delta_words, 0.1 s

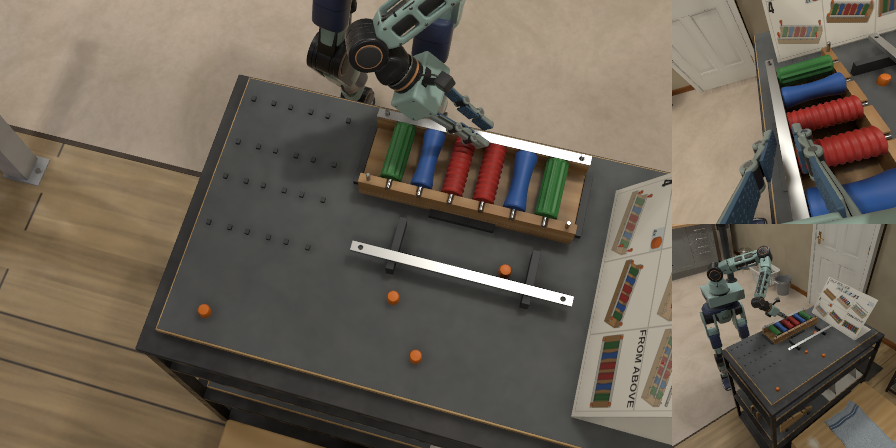R 175 1391 721, 70 69 -21, -29 -1 -96, 26. Camera 1485, -5 93 37, 100 6 0

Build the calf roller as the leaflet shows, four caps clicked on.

R up 22 near 1
